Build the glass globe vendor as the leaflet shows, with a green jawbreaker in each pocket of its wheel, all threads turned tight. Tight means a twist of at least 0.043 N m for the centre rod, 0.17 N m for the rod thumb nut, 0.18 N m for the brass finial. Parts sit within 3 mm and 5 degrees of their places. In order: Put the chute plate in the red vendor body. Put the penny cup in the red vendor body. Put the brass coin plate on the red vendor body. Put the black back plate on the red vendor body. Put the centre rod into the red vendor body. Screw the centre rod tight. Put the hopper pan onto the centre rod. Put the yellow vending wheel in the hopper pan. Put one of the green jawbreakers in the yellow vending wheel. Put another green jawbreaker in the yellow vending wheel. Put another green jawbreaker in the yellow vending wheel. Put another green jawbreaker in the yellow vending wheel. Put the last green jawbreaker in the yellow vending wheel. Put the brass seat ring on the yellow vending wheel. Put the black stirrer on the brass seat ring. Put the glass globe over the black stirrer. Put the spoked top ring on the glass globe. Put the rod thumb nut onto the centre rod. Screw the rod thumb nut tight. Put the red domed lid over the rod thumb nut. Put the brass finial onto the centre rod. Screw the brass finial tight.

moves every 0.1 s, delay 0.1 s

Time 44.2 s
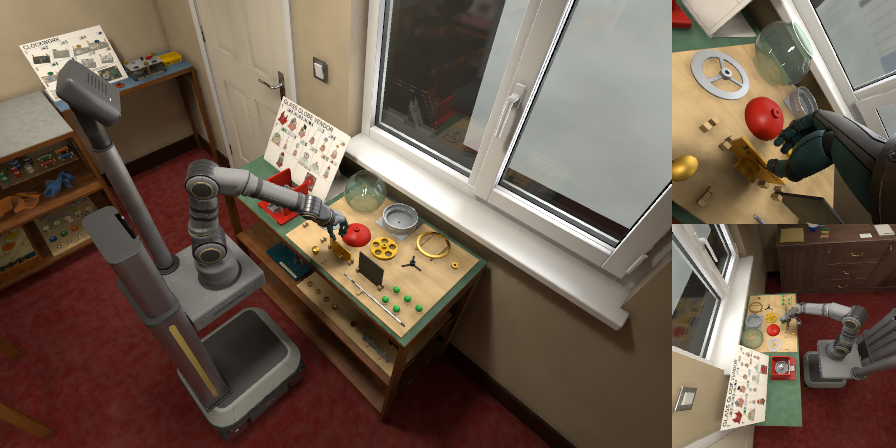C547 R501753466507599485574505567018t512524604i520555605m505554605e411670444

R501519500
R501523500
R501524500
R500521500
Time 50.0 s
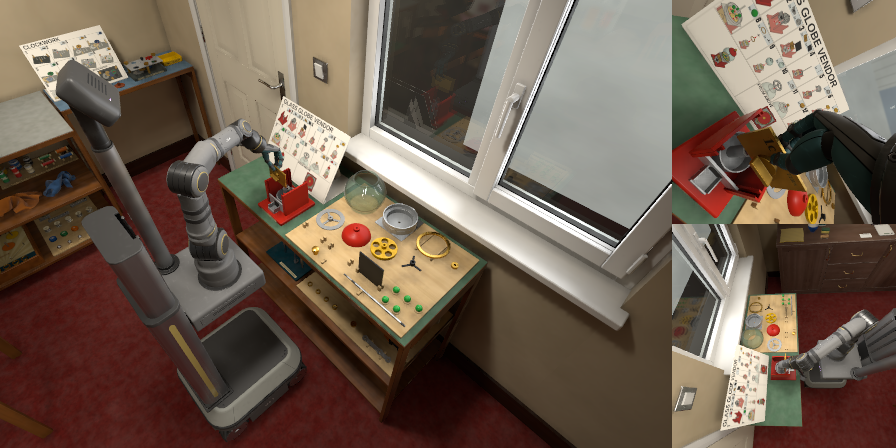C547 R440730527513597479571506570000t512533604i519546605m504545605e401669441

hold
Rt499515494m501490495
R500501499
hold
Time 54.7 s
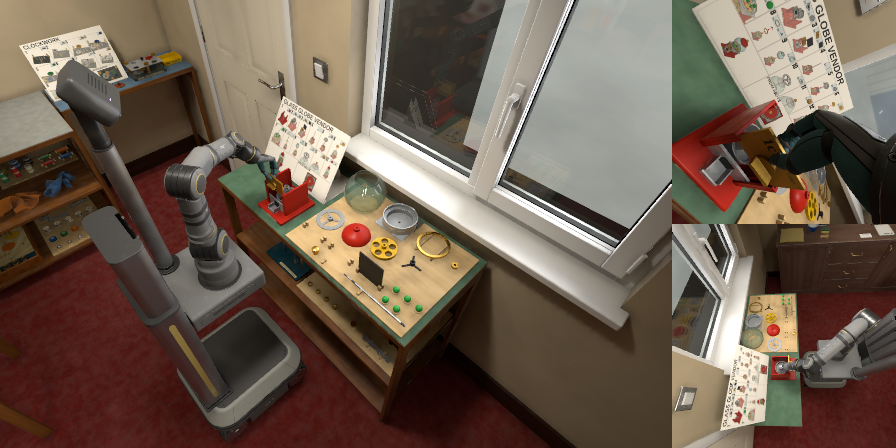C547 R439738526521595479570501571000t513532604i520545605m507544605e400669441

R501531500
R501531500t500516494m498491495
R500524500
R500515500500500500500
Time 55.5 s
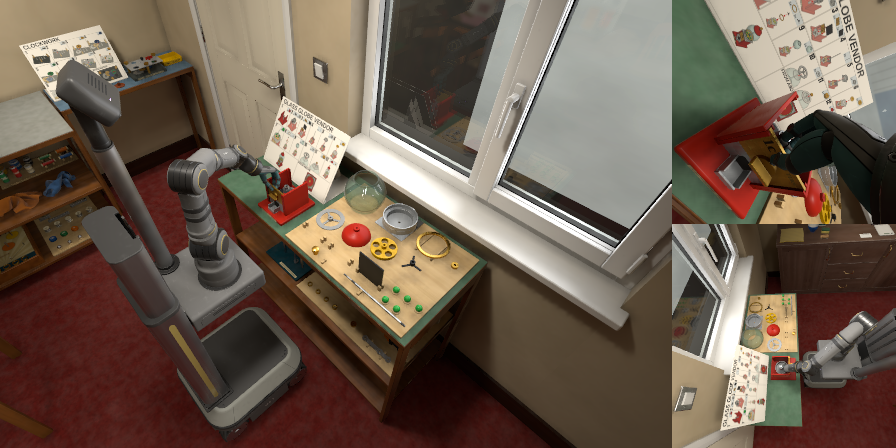C547 R439751526520596479570501571000t512532604i520545605m506544605e400669446

Rt500516494m498492496
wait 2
Rt500508497i499497499m499496498
Rt500499500i500499500m501500500
Ri500501500m500501500
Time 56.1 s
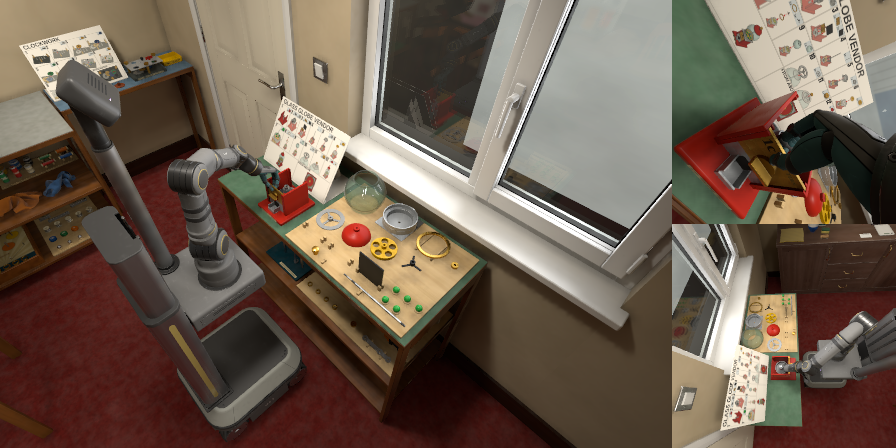C547 R439751526520596479570501571001t513531605i520545605m508544605e400669446

Rt500499500i500502500m500502500
Rt500499500i500503500m500502500
Rt500498500i500503500m501503500
Rt500494500i500506500m500508500
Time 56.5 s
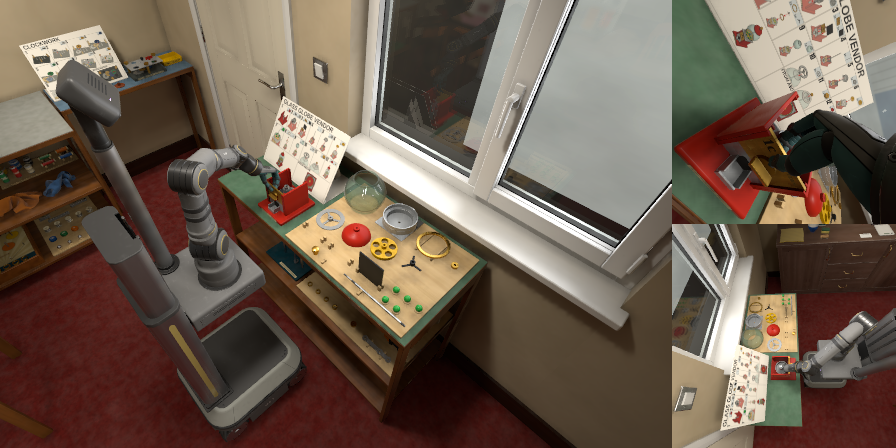C547 R439751526520596479570501571006t513529605i520548605m508547605e400669446

Rt500495500m499507500
Rt500497500
Rm498502500
hold
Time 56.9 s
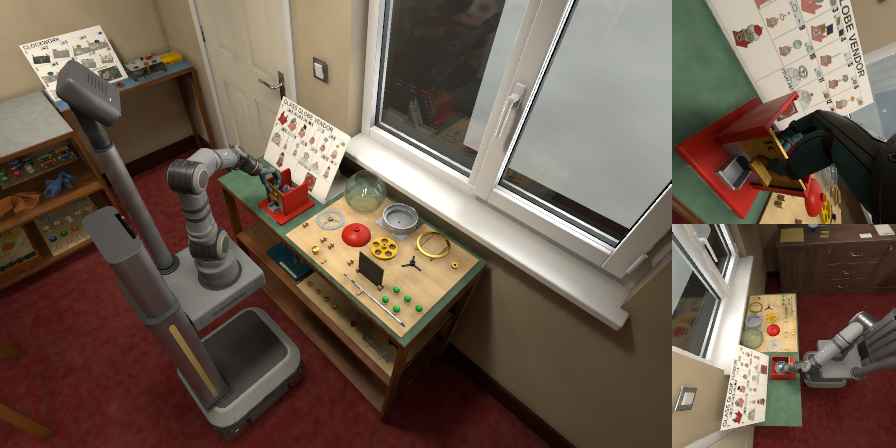C547 R439751526520596479570501571016t513524605i520553605m506554605e400669446

Ri500501500m499500500
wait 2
R501495500t500501500
R502489501
R508479506
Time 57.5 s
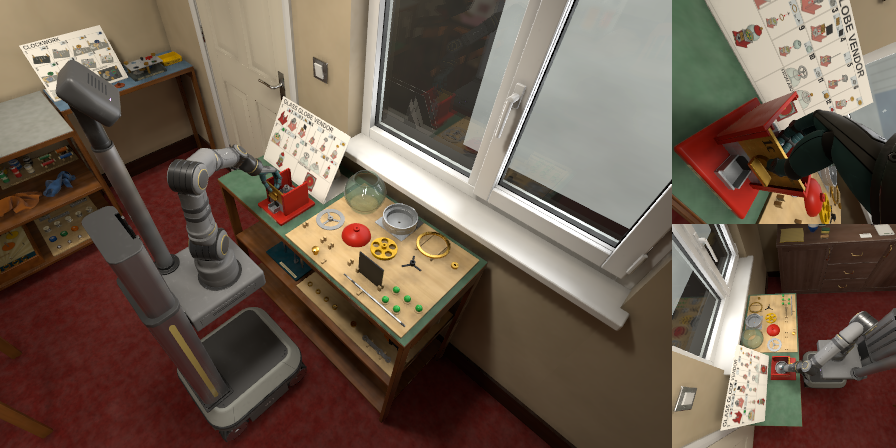C547 R439749526520596479570501571016t513525605i520554605m506554605e400669445

R516473514t500499500i500501500m500501500
R532471526
R548473536
R562477539501500500500
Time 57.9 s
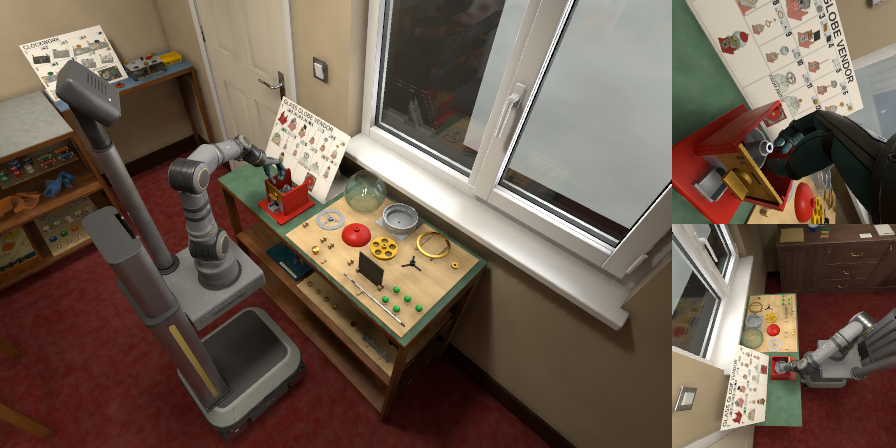C547 R449740534520596479570501571018t512524605i520554605m506555605e401670450

R572481536
R579486524502500499500
R583491511503500499500
R584498492
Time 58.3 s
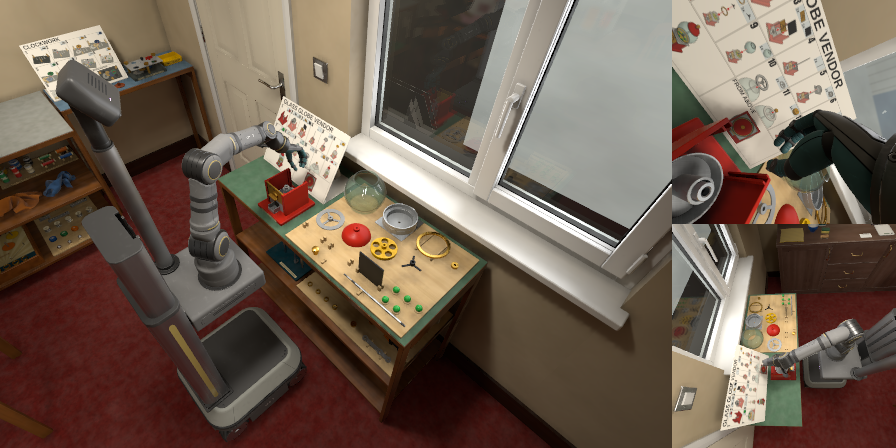C547 R470736542519596480570501571018t512524605i520555605m506555605e408673463

R581504476503500500500
R576509461503500500500
R570513449504500500500
R563515440504501500500
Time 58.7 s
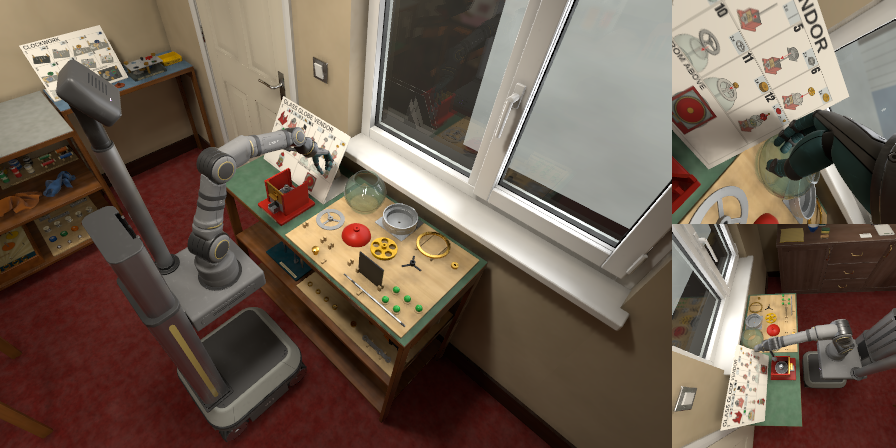C547 R494738532519597483570499571018t512524605i520555605m506555605e416676465

R556516433504501500500
R550515428504501500500
R546512425504501500500
R542508422504501500500
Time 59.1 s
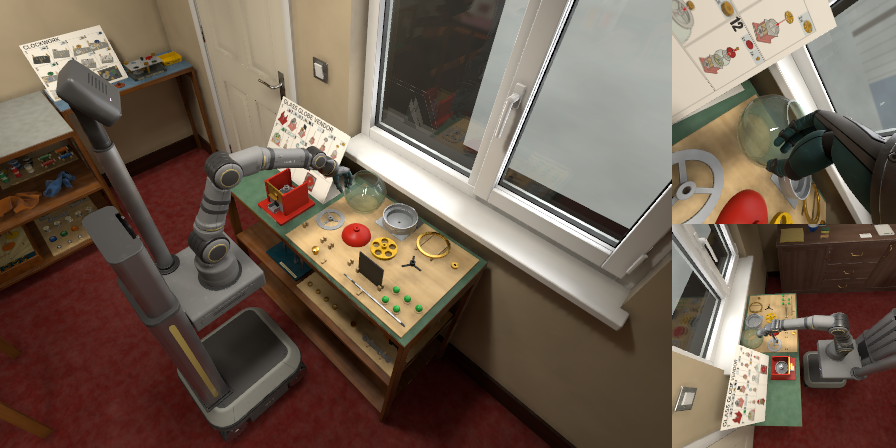C547 R511743511518597487571496570018t512524605i520555605m506555605e421675458

R538505420504500500500
R534499418504500500500
R529495417504500500500
R524491415503501500500
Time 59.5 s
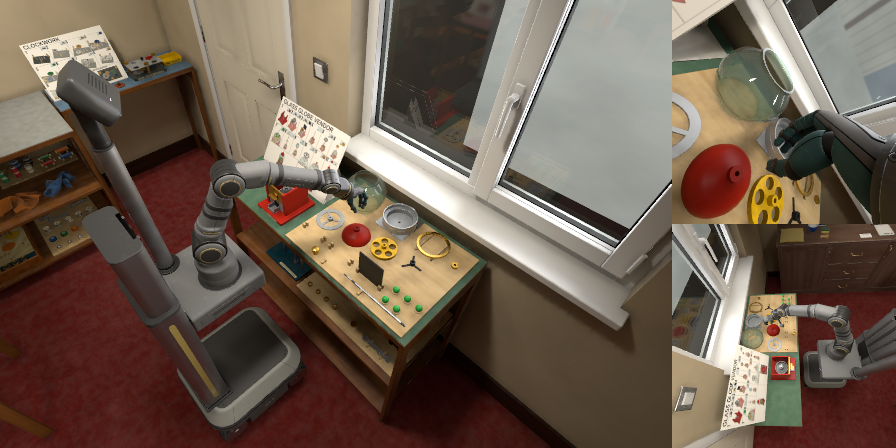C547 R522744485518598491571493570018t512524605i520555605m506555605e425675448

R518489414503501500500
R513488414503500500500
R510489414
R507494420
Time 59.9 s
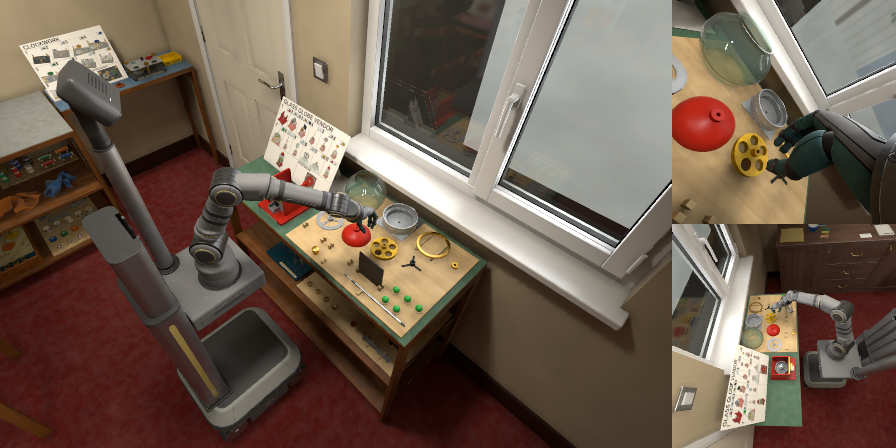C547 R527740458518598494572491569018t512524605i520555605m506555605e427675440

R506498429501500500500
R504503448
R503506467
R502505484
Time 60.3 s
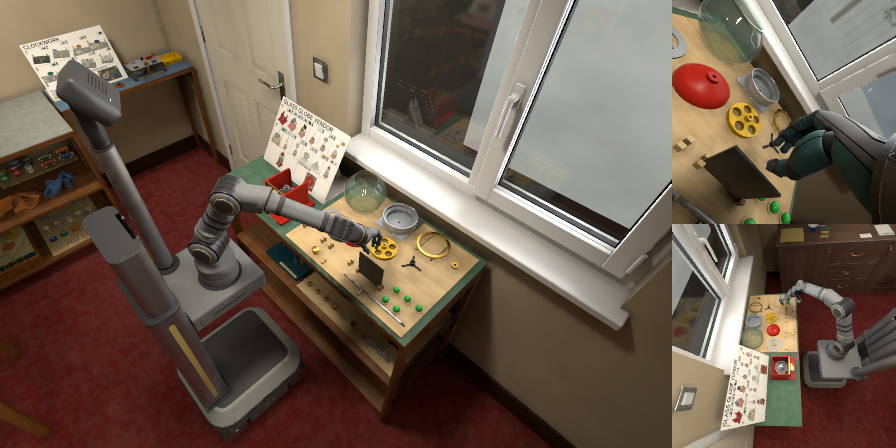C547 R528741439518598496572490569018t512524605i520555605m506555605e429677435

hold
hold
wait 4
R500503500500500501500
R500507500
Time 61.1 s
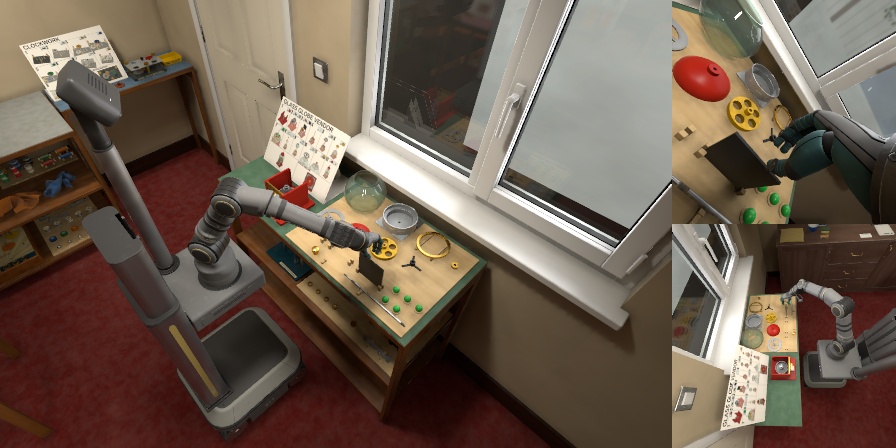C547 R529741437518598495572490569018t512524605i520555605m506555605e430677434

R501515500
R501521500
R501524500
R501525500
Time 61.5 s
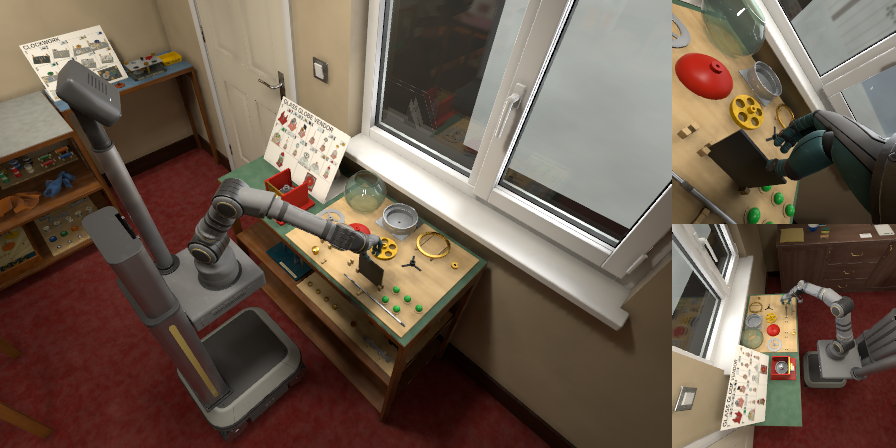C547 R529746437517598495572491569018t512524605i520555605m506555605e431678434

R500522500
R500518500
R500512500
R500507500
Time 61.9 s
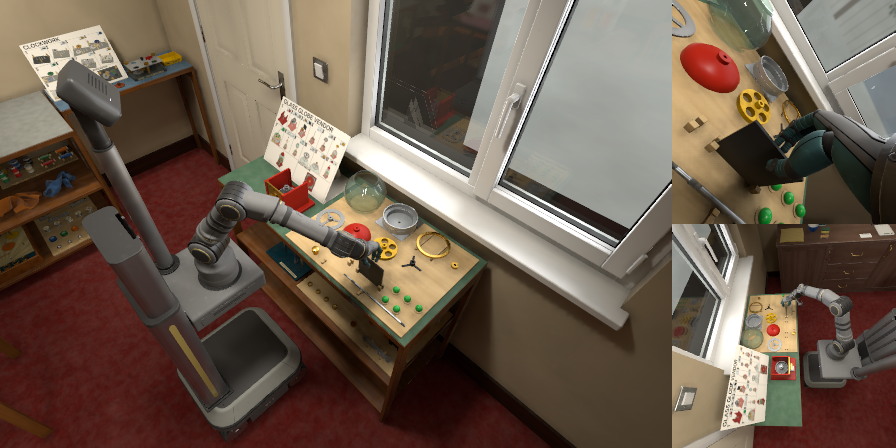C547 R529753437517598495572491569018t512524605i520555605m506555605e433680433

hold
hold
hold
Rt500504500i500498500m500497500
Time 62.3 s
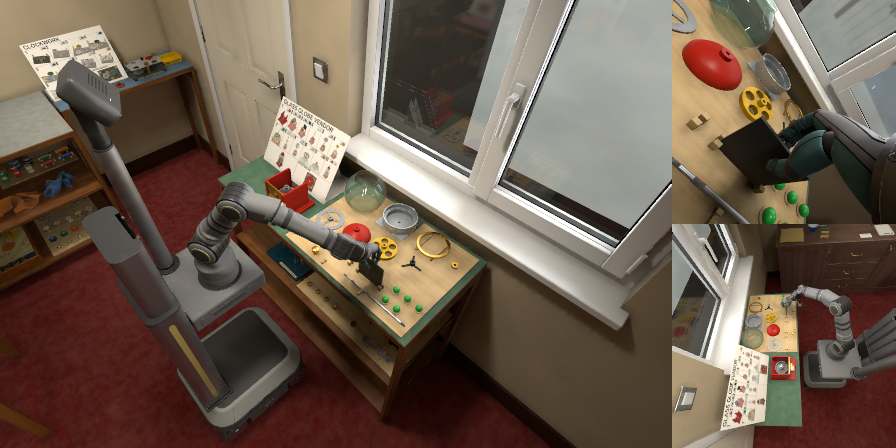C547 R529754437517598495572491569018t512524605i520555605m506555605e433680432

Rt500507500i500496500m500495500
Rm500495500
Rt500506499i500496500m500495500
Rt500506499i500496500m500495500
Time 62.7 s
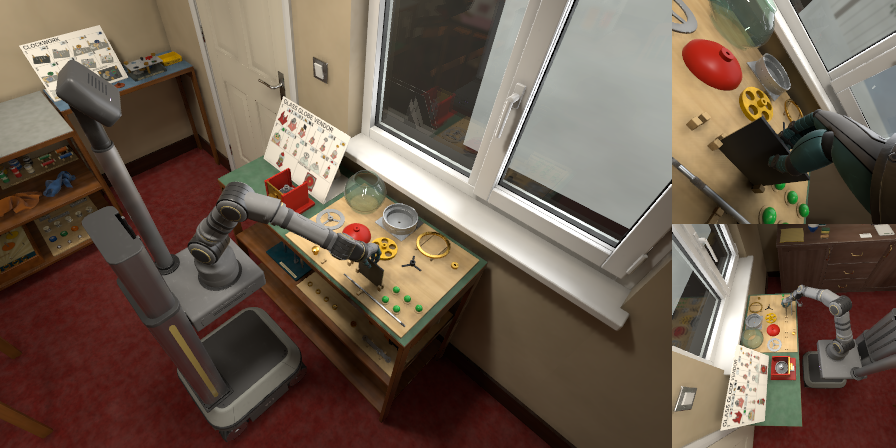C547 R529754437517598495572491569007t513531605i520551605m506549605e433680432

Rt500505500i500496500m500495500
Rt500499500i500496500m500499500
Ri500495500
Rt500504499i499499500m499497499
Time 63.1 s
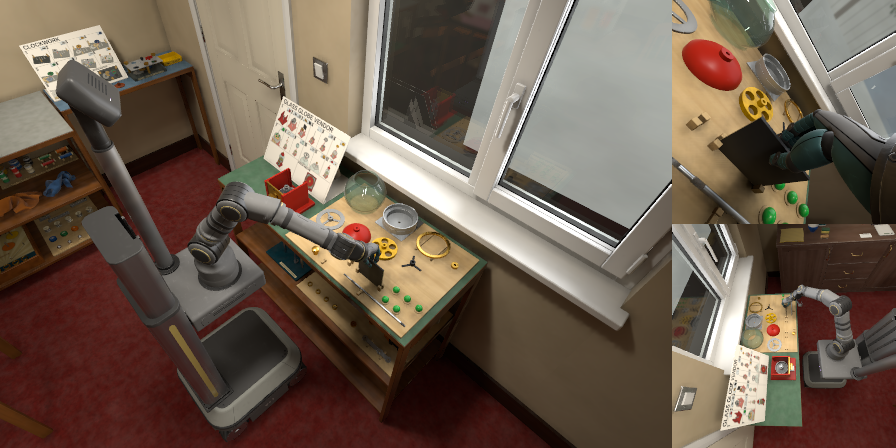C547 R529754437517598495572491569003t513531605i520546606m506547606e433680432

Rt501512497i499498499m499494498
Rt502518494i498496498m499492497
Rt502518493i499493497m499491496
Rm499490495
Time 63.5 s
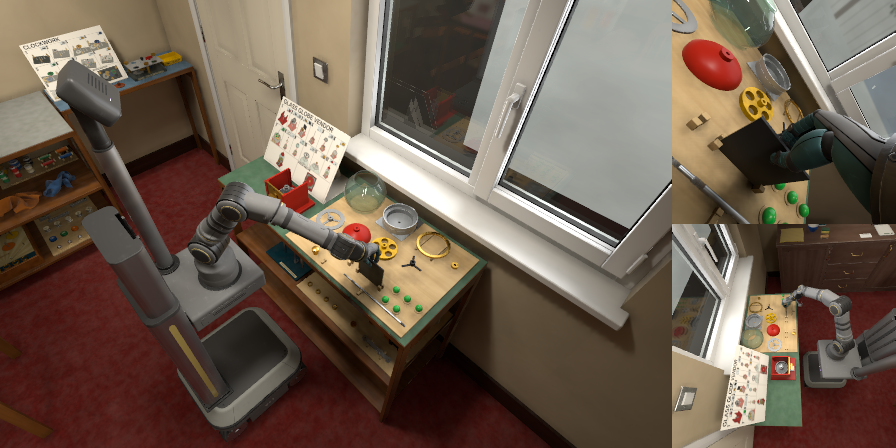C547 R529754437517598495572491569000t513534605i520547605m505546606e433680432

R501497501
R501493501i498493497
R500486501
R500479500
R500479500
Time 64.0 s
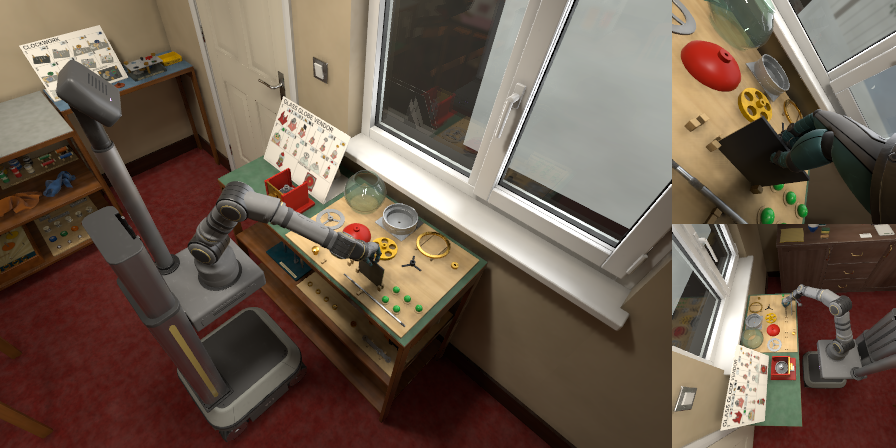C547 R529752437517598495572491569000t512534605i520546605m504546606e432679433

R500481500
hold
R500493501
hold
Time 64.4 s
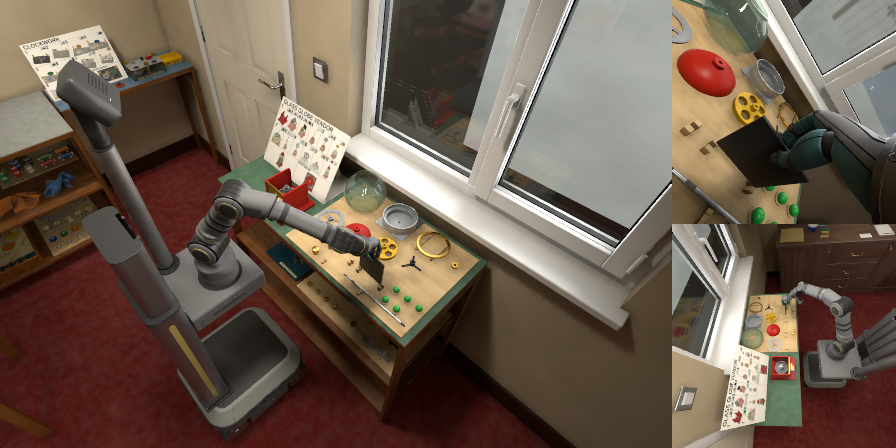C547 R529746437517598495572491569000t512534605i520547605m504546606e431678434

hold
hold
R500497510
R500493522
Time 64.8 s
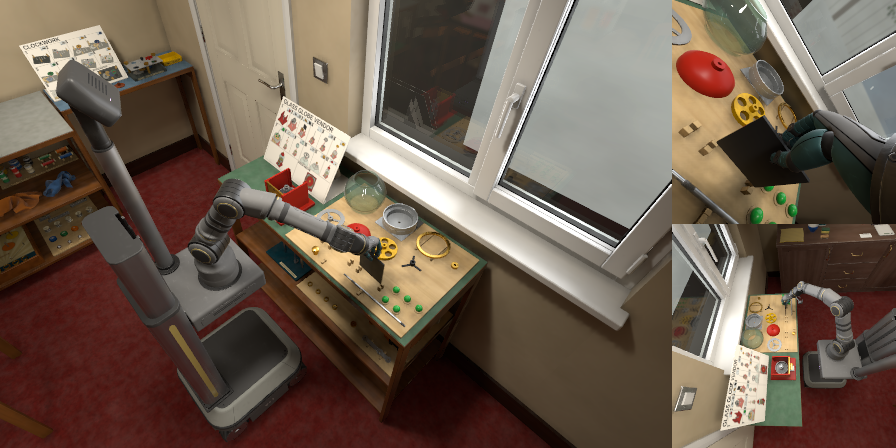C547 R529746437517598495572491569000t512534605i520547605m504546606e431678434

R499487543
R498482561t501516494
R497478575
R495475581
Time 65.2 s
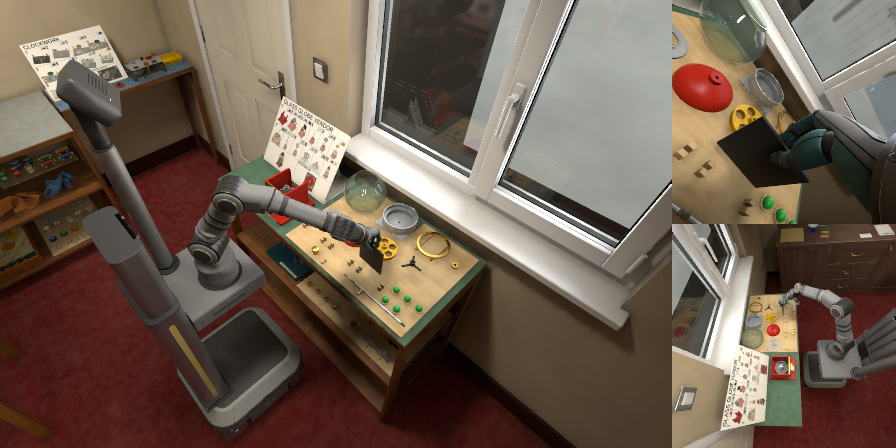C547 R529742451517598495572491569000t512534605i520547605m504546606e429676439

R494472583
R491471584
R488470583500499500500
R484471583
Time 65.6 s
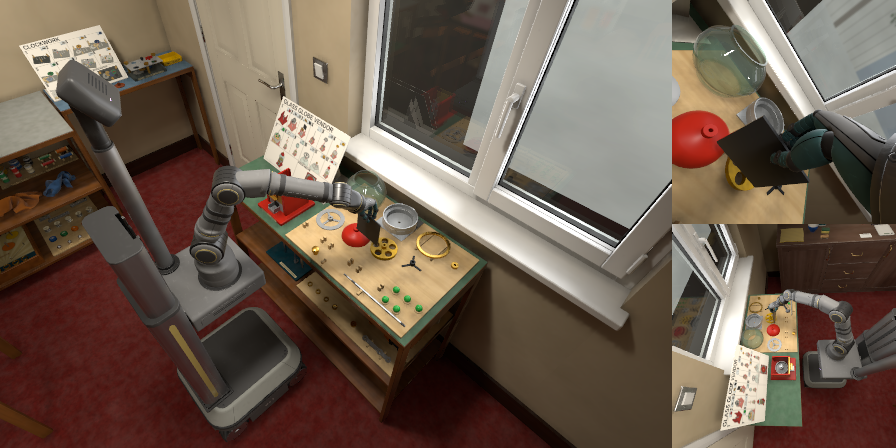C547 R527734477517598495572492569000t512534605i520547605m504546606e426675447

R478473581
R473476580500499499500
R466478579
R461481576500498499500
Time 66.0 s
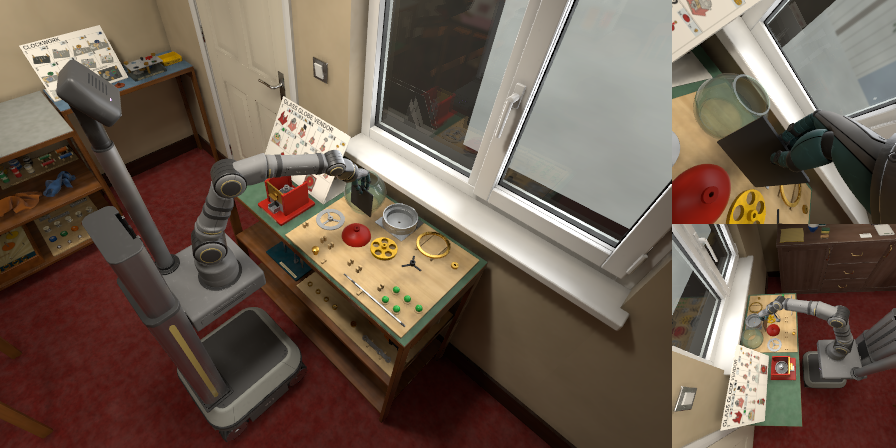C547 R519725506517598495571492570000t512534605i520547605m504546606e424675454

R455482574t500516493i499492497
R451483571
R445485567500498500500
R440487562
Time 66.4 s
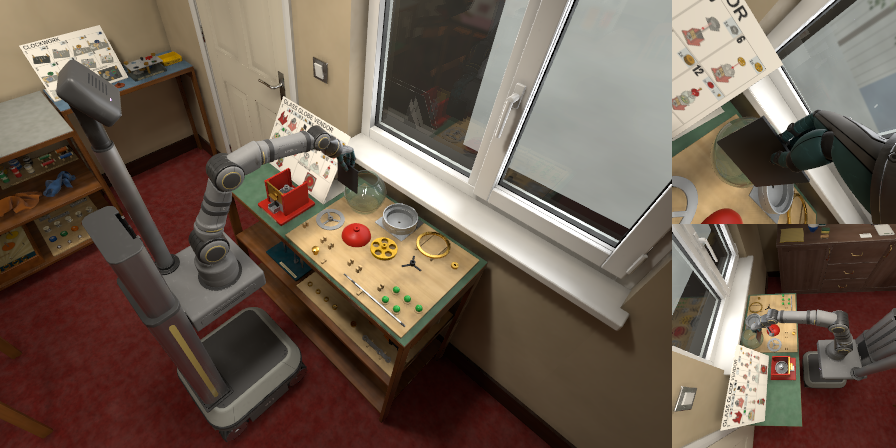C547 R506720526517598495570492571000t512534605i520546605m504546606e420675460

R434491553
R428494542500499500500
R423498523m500490494
R421501506500499500500
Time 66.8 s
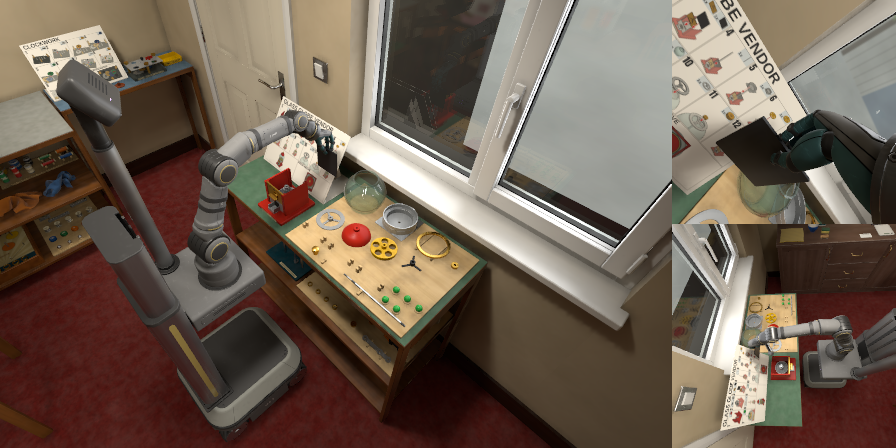C547 R482718544518598494569492572000t512534605i520546605m504546606e413674461

R430505493
R443508487
R464511488
R481511493
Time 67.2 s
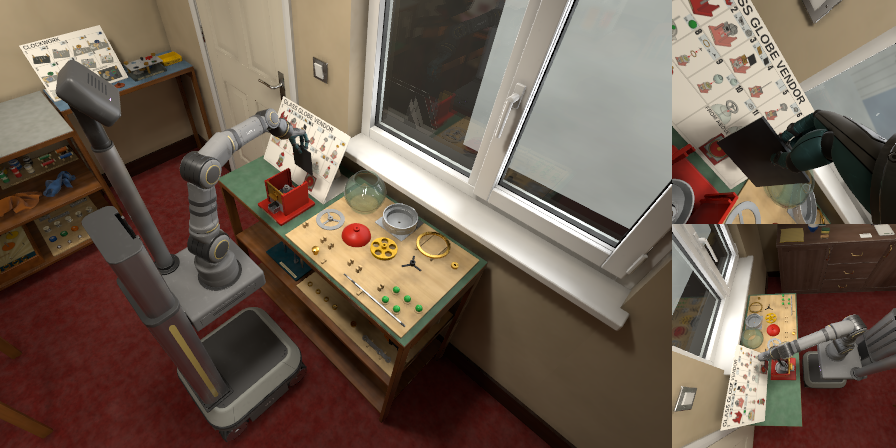C547 R463720542518598495568491573000t512533605i520546605m504545605e404670452

R493508496
R498504499
hold
hold
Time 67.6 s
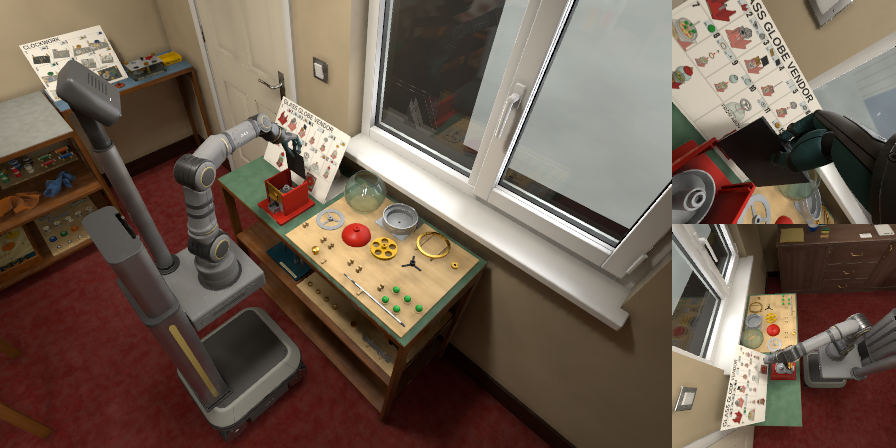C547 R460722541518598495568491573000t512533605i520546605m504545605e403670451

hold
hold
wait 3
R499500502497501499500
R497501504495501499500
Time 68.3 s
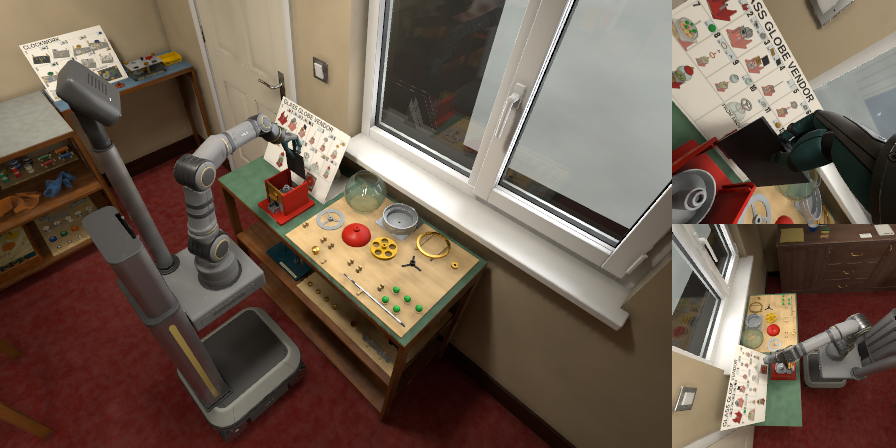C547 R460722541518598493568493573000t512533605i520546605m504545605e404670452

R497503504495501498500
R498505502497501499500
R499507501
R500507501
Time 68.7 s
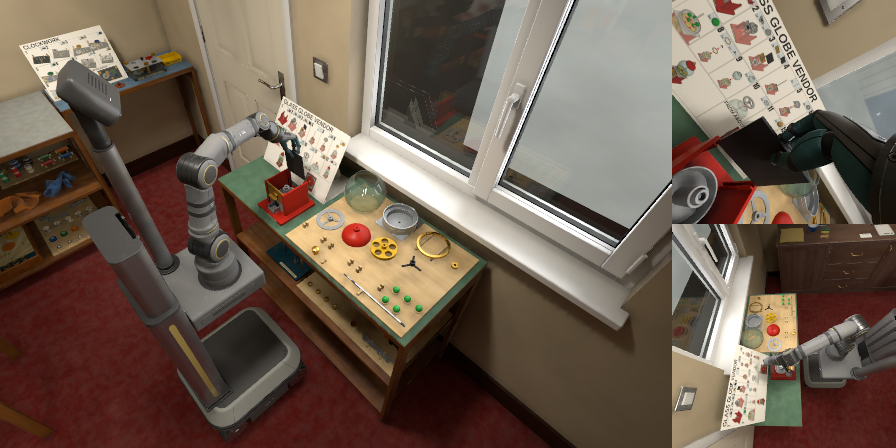C547 R459724542519598489569494572000t512533605i520546605m504545605e404671454

R502507498503500503500
R505507496506500506500
R506505495506500505500
Ri498492496m501491495
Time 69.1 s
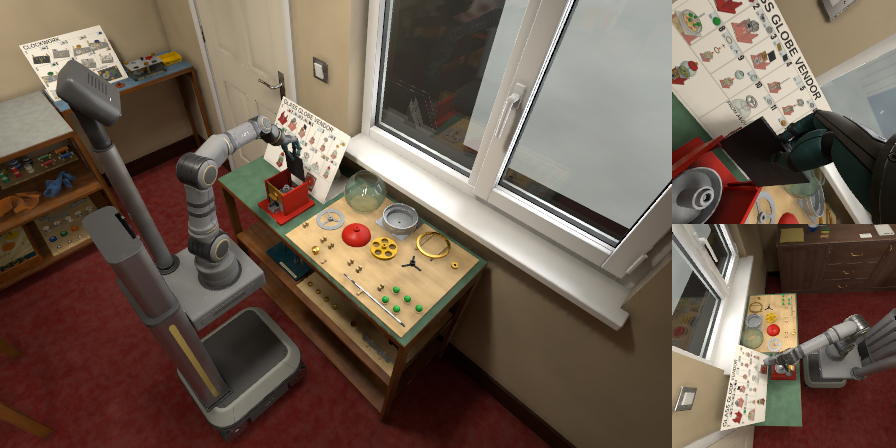C547 R460726541515599494569494572000t512533605i520546605m504545605e404670453

R502501498
R501500499501500501500
Ri498492497m499493496
hold
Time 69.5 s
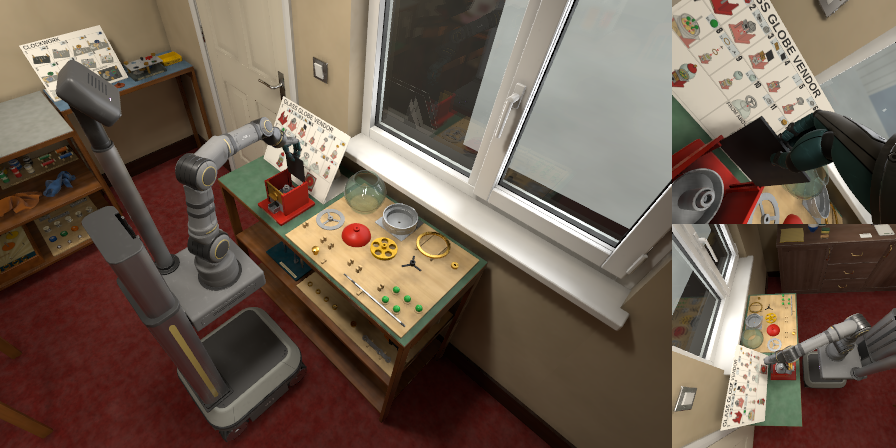C547 R460727541514599495569494572000t512533605i520546605m507545605e404670452

hold
R501503500
R501508500
R501520500
R501531500500501501500
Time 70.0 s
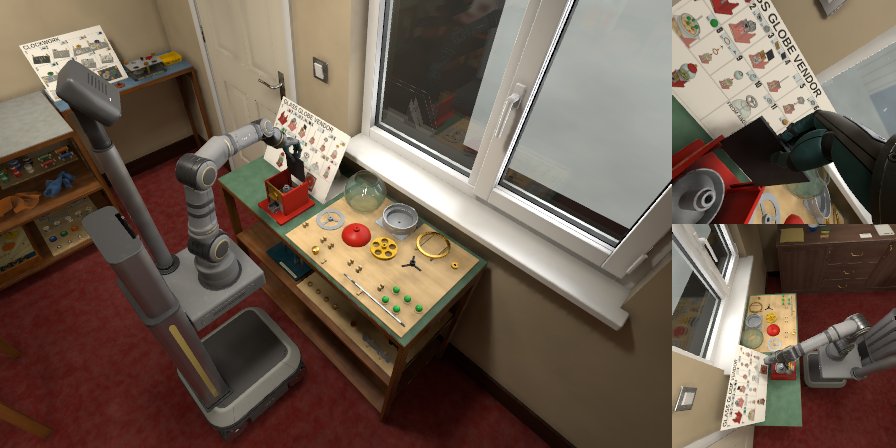C547 R460728541514599495569494572000t512534605i520546605m506546605e404670453

R501543500
R501550500
R501549500
R500542500
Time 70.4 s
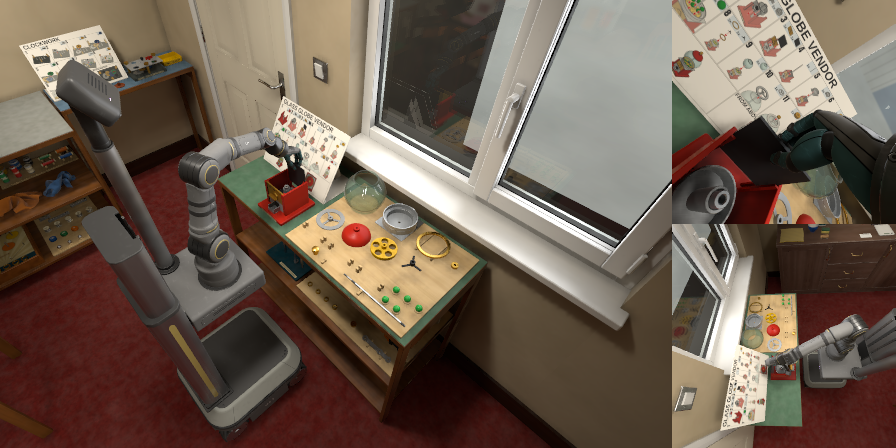C547 R460742541513599495570494571000t512534605i520546605m506546605e406671456

R500530500
R500518500
R500510500
hold
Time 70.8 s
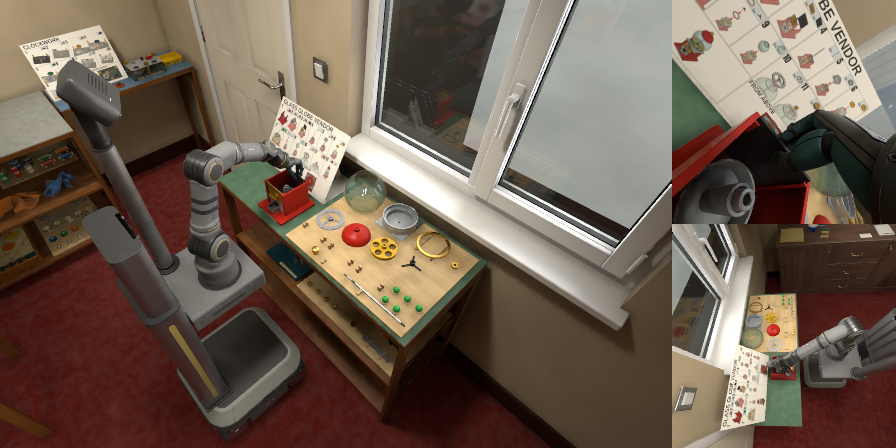C547 R460751541513599495570494571000t512534605i520546605m506546605e407672459

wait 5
Rt500508497i499496498m499496498
Rt501500500i500499500m500499500
Rt500499500i500501500m500501500
Rt500499500i500502500m500502500
Rt500499500i500502500m500502500
Rt500498500i500503500m500503500
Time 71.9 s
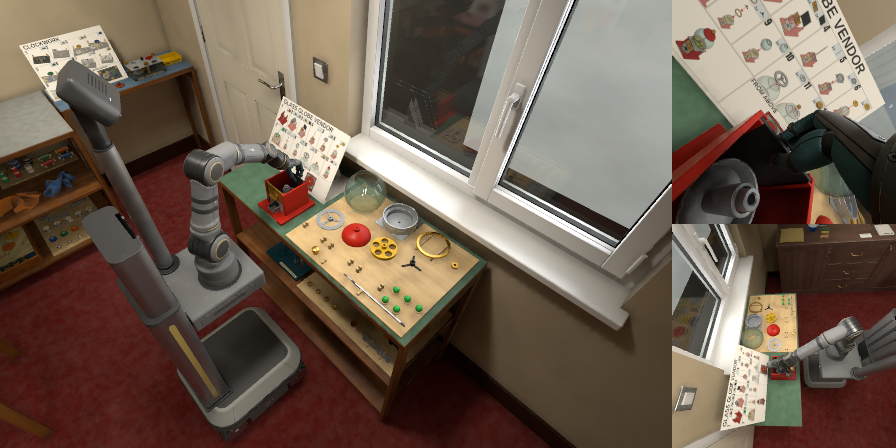C547 R460752541513599495570494571004t512531605i520548605m506548605e407672459

Rt500493500i500506500m500506500
Rt500494500i500505500
Ri500503500
Rt501499500m499501500
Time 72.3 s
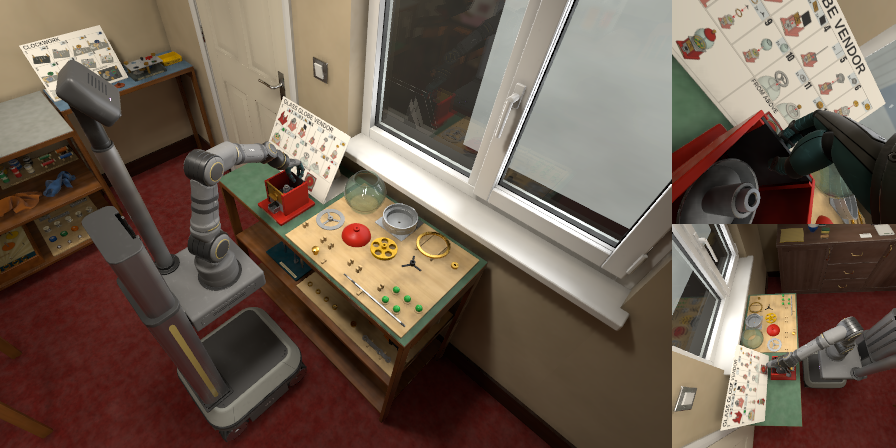C547 R460752541513599495570494571016t513525605i520553605m505554605e407672459

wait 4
R501496499
R501491499
R503483497
R507476493
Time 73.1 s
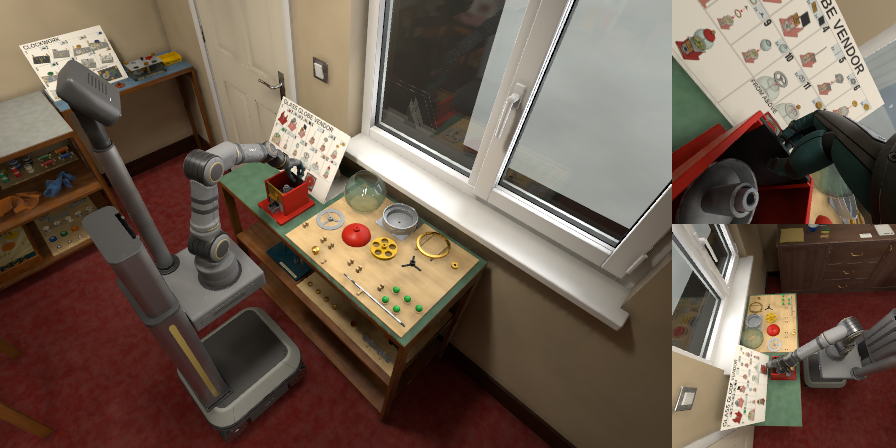C547 R460750541513599495570494571016t513525605i520553605m505554605e407672458

R515473485
R522473477
R523479476
R520485480
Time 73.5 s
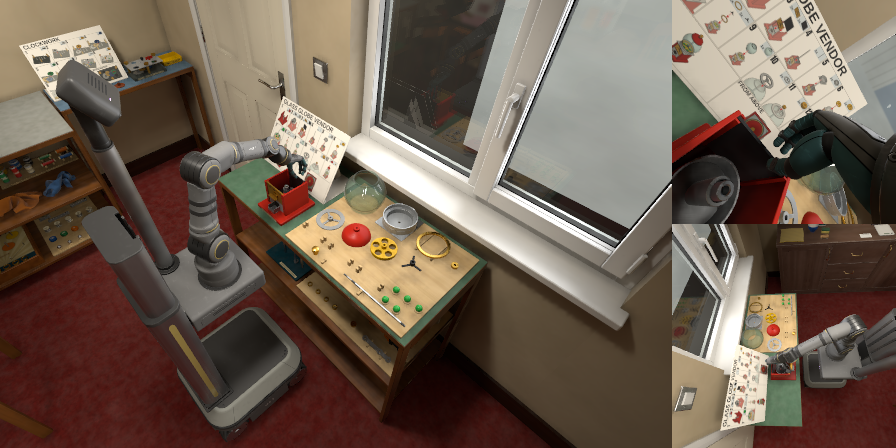C547 R465742536513599495570494571016t513525605i520554605m505554605e406671453

R513491487
hold
hold
hold
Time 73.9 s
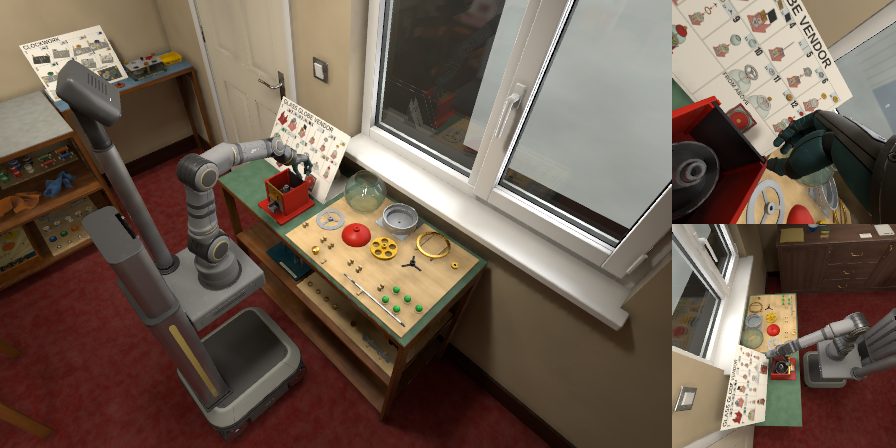C547 R469739532513599495570494571016t513525605i520554605m505554605e405670451

hold
hold
R501500500t500496501i500505502m500497498
Rt500485502i498517503m499488488
Rt500473501i497527501m499485473
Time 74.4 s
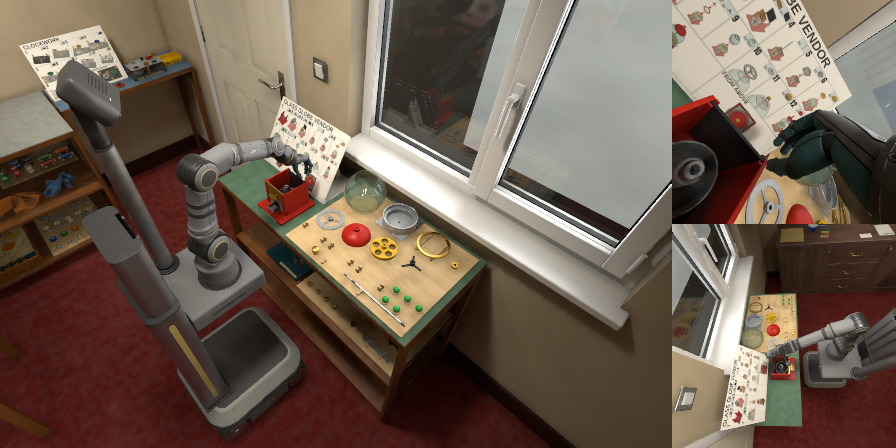C547 R469739532513599495570494571021t513520606i520560607m505549601e405670451

Rt500470498i494528497m500487465
Rt500478496i495519496m501495472
Ri496509497m501500486
Rm501500494
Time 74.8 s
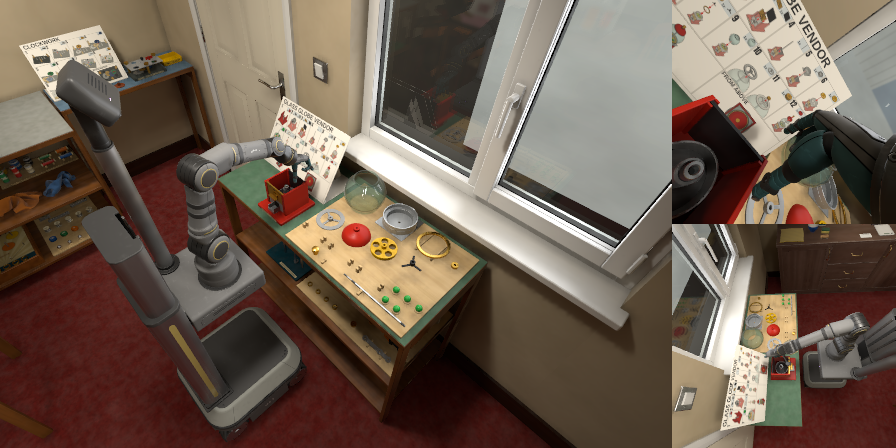C547 R469739532513599495570494571058t513491604i514588604m505537565e405670451

Rm500500497
hold
R501496500e500496500
R501489500e500489500
R501481500e500481500
